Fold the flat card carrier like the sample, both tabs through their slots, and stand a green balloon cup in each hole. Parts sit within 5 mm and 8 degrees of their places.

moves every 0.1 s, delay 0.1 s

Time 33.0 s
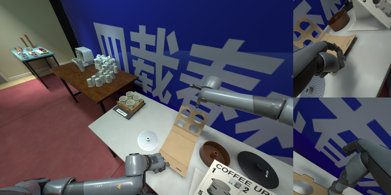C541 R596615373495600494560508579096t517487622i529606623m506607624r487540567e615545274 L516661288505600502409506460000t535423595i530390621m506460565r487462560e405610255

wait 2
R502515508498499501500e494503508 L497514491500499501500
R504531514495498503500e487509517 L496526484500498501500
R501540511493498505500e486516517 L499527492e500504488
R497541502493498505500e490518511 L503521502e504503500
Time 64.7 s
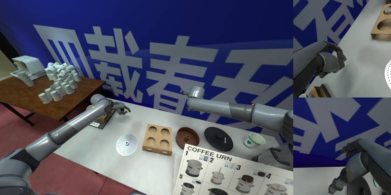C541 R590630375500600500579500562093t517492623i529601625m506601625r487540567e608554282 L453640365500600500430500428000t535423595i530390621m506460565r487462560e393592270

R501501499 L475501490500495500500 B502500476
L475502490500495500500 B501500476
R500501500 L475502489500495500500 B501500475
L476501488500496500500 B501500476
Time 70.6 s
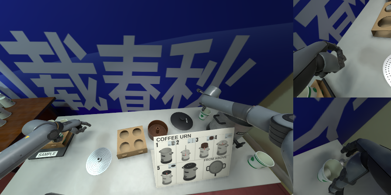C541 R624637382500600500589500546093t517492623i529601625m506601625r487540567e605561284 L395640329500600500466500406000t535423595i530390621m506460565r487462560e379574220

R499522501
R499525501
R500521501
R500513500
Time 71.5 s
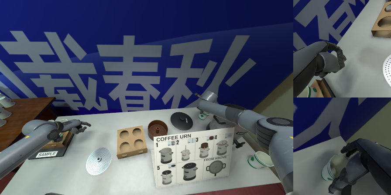C541 R624647382500600500589500546091t517493624i528600625m506601625r487540567e601567285 L395640329500600500466500406000t535423595i530390621m506460565r487462560e379574220

Rt499504500i500499500m500498500r500500499
Ri500499500m500499500
Rt500503500i500497500m500497500
Rt500505500i500497500m500496500
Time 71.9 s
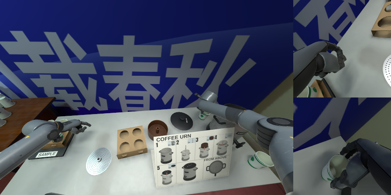C541 R624647382500600500589500546077t517501624i528594625m506594625r487540566e601567285 L395640329500600500466500406000t535423595i530390621m506460565r487462560e379574220

Rt500501500i500499500m500498500r500500501
Rt500499500
Rt500504500i500498500m500497500r500500499
R500500500r500500497
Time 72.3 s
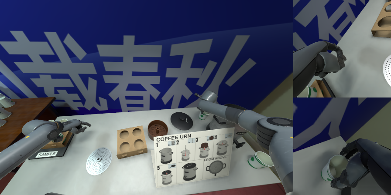C541 R624647382500600500589500546072t517502624i528591625m506591625r487540567e601567285 L395640329500600500466500406000t535423595i530390621m506460565r487462560e379574220

R500492500
R500482500t500504500i500497500m500496500r500500497e508484498
R500476500t500505500r500500497
R501475500i500497500r500500497
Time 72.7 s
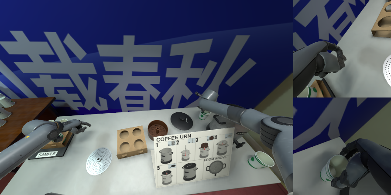C541 R624643382500600500589500546070t517504624i527590625m506590625r487540564e603564285 L395640329500600500466500406000t535423595i530390621m506460565r487462560e379574219

R501484500i500497500r500501498
hold
Rt500504500i500498500r500501499
Rt500503500i500499500
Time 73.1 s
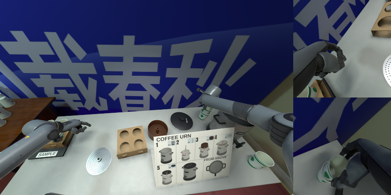C541 R624636382500600500589500546068t517505624i527588625m506589625r487541561e605560284 L395640329500600500466500406000t535423595i530390621m506460565r487462560e379574220

R500499500t500501500m500499500r500500501
R500485500r500500502
R498471500i500500501r500500503
R486469496500499500500t500501500
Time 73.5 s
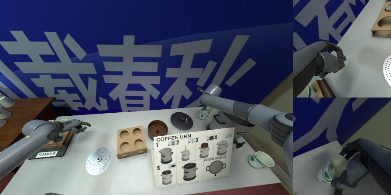C541 R624633382500600500589500546068t517504623i527588625m506589625r487541561e606559283 L395640329500600500466500406000t535423595i530390621m506460565r487462560e379574220

R471476491500497500500r500499502e510480493
R460486489500496500500t500503500i500499499
R453495487499496500500t500505500i500498499m500497499r500500499
R449500486499496500500r500501498
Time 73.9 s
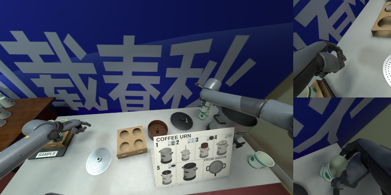C541 R613622379500600501587500549068t517504623i527589625m506589625r487540564e610552280 L395640329500600500466500406000t535423595i530390621m506460565r487462560e379574220

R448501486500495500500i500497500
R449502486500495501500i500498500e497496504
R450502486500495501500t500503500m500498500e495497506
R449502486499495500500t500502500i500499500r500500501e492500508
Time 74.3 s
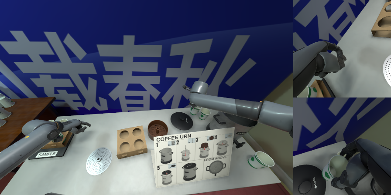C541 R590622373500600501584499555067t517505623i527588625m506588624r487541562e609551280 L395640329500600500466500406000t535423595i530390621m506460565r487462560e379574220

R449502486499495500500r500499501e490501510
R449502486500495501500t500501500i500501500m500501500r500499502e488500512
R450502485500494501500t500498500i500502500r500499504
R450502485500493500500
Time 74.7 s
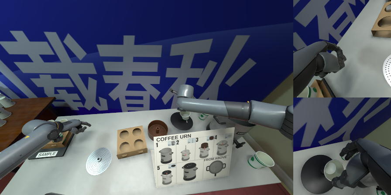C541 R568622367500600500579500561064t517507623i527587625m506587624r487541563e605552284 L395640329500600500466500406000t535423595i530390621m506460565r487462560e379574220

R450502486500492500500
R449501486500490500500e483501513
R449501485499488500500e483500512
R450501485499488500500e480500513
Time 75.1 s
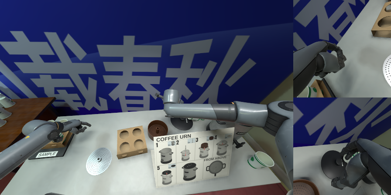C541 R545622360500600501571499571067t517505623i527589625m506588624r487540567e598554290 L395640329500600500466500406000t535423595i530390621m506460565r487462560e379574220

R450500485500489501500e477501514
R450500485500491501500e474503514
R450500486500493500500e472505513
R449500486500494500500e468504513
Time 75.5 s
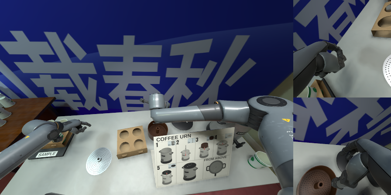C541 R523622354500600500558500582067t517505623i527589625m506588624r487540567e588555296 L395640329500600500466500406000t535423595i530390621m506460565r487462560e379574220

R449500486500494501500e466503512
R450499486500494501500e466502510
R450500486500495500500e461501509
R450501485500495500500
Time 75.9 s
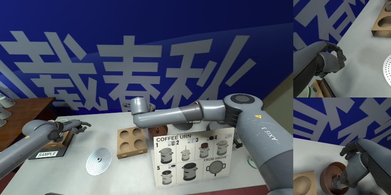C541 R501622348500600500550500587067t517505623i527589625m506588624r487540567e573557301 L395640329500600500466500406000t535423595i530390621m506460565r487462560e379574220

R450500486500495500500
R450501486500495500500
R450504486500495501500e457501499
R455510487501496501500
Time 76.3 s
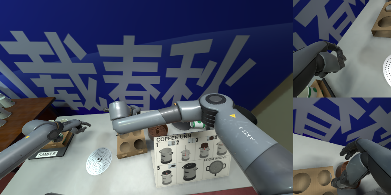C541 R478622342501600500544500590067t517505623i527589625m506588624r487540567e555559303 L395640329500600500466500406000t535423595i530390621m506460565r487462560e379574220

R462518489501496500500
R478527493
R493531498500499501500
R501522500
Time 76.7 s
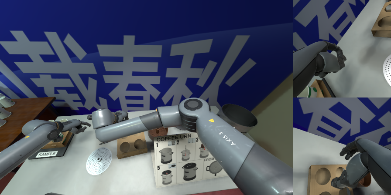C541 R462629338501600500539500592067t517505623i527589625m506588624r487540567e540563300 L395640329500600500466500406000t535423595i530390621m506460565r487462560e379574220

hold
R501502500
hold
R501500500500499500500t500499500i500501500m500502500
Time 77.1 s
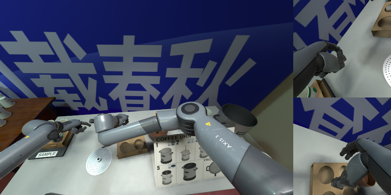C541 R462634337500600500539500592067t517505623i527589625m506588624r487540567e539565299 L395640329500600500466500406000t535423595i530390621m506460565r487462560e379574220

R507495501500494500500
R514490502500489500500t500498500i500501500
R521489503500485500500t500499500i500501500e536483508
R526490502500482500500t500499500e541481507
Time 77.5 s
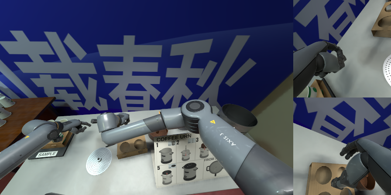C541 R465632338500600500530500595069t517504623i527589625m506590624r487540567e545563301 L395640329500600500466500406000t535423595i530390621m506460565r487462560e379574220

R529490502499482500500e544482504
R529491502499482501500
R529491503499481501500
R529492503499481500500t500499500i500501500m500501500
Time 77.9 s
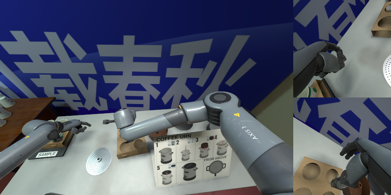C541 R477627339499600500503500600071t517503623i528590625m506590624r487540567e564556303 L395640329500600500466500406000t535423595i530390621m506460565r487462560e379574220

R529492502499482500500
R529493502499482500500e539483488 Le500499499
R528493502499482500500e536481487
R527494500499482500500
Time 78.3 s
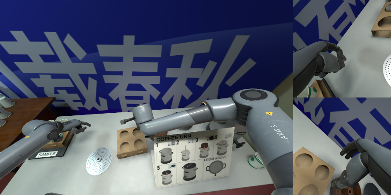C541 R489623340499600499474501597072t517503623i528591625m506591624r487540567e582550299 L395640329500600500466500406000t535423595i530390621m506460565r487462560e379574220

R527495499499481500500
R526496498498481501500
R524498496498482500500
R523500495498482500500t500499500i500501500m500501500
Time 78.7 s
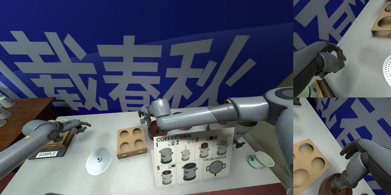C541 R501620339498600497448502585072t517503623i528591625m506591624r487540567e596544292 L395640329500600500466500406000t535423595i530390621m506460565r487462560e379575220

R522501494498482500500
R521502493498482499500
R520503491498482499500
R519504490497481499500t500499500
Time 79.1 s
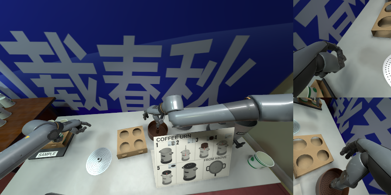C541 R511620336500600494426504567073t517502623i528592625m506592624r487540567e603537286 L395640329500600500466500406000t535423595i530390621m506460565r487462560e379575220

R518506488497481498500
R516507487497482498500
R516508486497482498500
R516509486497482498500i500501500m500501500
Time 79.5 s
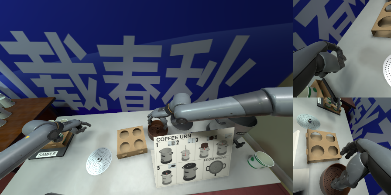C541 R519622331503600491410507544074t516501623i528592625m506592624r487540567e603529283 L395640329500600500466500406000t535423595i530390621m506460565r487462560e379575220

R515510485497481498500
R515510486497481498500
R516510489497481499500
R518510492497481499500t500499500
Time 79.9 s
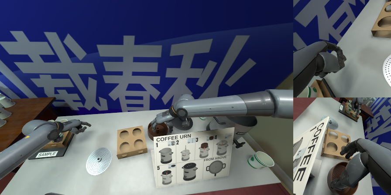C541 R525625324508599488402510517075t516501623i528592625m506592624r487540567e606534281 L395640329500600500466500406000t535423595i530390621m506460565r487462560e379575220

R520510494498482499500
R521510496497482499500i500501500m500501500
R522510498497481499500e499507502
R523510500497481499500
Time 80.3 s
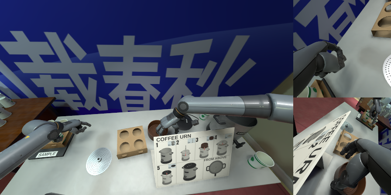C541 R534629321513598488401511488076t516500623i528593625m506593624r487540567e608540281 L395640329500600500466500406000t535423595i530390621m506460565r487462560e379575220

R524510502497482499500
R525510504496482500500
R527511507496482500500
R529511509496482499500
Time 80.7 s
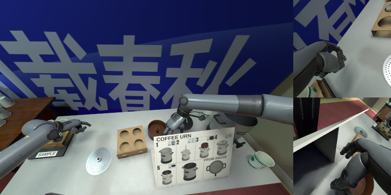C541 R545633322516598487409510460077t516500623i528593625m506593624r487540567e607544282 L395640329500600500466500406000t535423595i530390621m506460565r487462560e379574220

R530510510495482499500e490508510
R530509512496482499500t500499500i500501500m500501500e489506511
R530510513496482499500
R530511513495482498500
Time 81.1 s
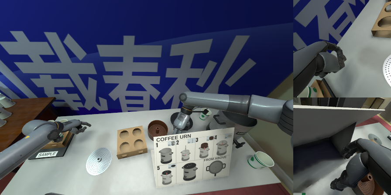C541 R558637326520597486423506436077t516500623i528593625m506594624r487540567e603549286 L395640329500600500466500406000t535423595i530390621m506460565r487462560e379575220

R530510513496481498500
R531510512496481498500t501499500i500501500m500501500
R530511511496482497500
R528511510497482497500t500498500i500502500m500502500
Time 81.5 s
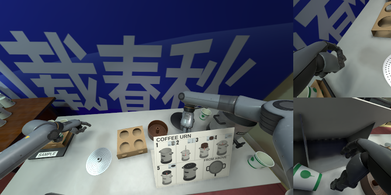C541 R572641332525596486444502417079t516499623i528594625m506594624r487540567e597555291 L395640329500600500466500406000t535423595i530390621m506460565r487462560e379575220

R522512504498484498500e492502504
R515512498499486499500t500499500
R507508497500492499500
hold
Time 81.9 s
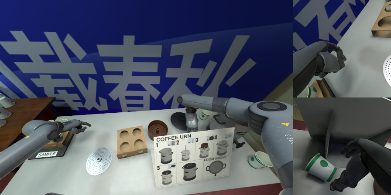C541 R582646333530595489466500406083t517497623i528596625m506596624r487540567e593558293 L395640329500600500466500406000t535423595i530390621m506460565r487462560e379575219

hold
hold
R505512499500505500500t500501500i500499500m500499500
R510523497500510500500t500502500i500498500m500498500
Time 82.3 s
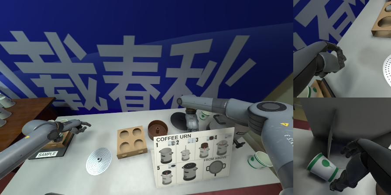C541 R583647333531595489468500405083t517497623i528596625m506596624r487540567e593558293 L395640329500600500466500406000t535423595i530390621m506460565r487462560e379575220

R511530496500509500500t500505501m500497501r500500499
R510531496501507500500t500502500i500498500r500501500
R509528496t500504500m500498500r500500499
R507523497t500505501i500498501m500498500r500500498
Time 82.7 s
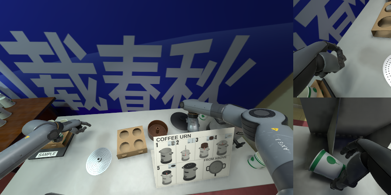C541 R587658331529594485456500410077t517501624i528594625m506594625r487540566e592566292 L395640329500600500466500406000t535423595i530390621m506460565r487462560e379575220

R504514498t500499500i500499500m500500499r500500501
Rt500498500m500501500r500500501
Rm500501500
Rt500501500i500499500m500497501
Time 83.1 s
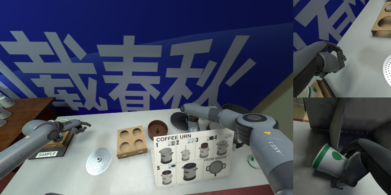C541 R589664330529595486455500411075t517501624i528592625m506593624r487540566e590570291 L395640329500600500466500406000t535423595i530390621m506460565r487462560e379575220

Rt500507500i499493500m500491500
Rt500511500i499488500m500488500
Rt500510500i499489500m500489500
Rt500508500i500496500m500495500
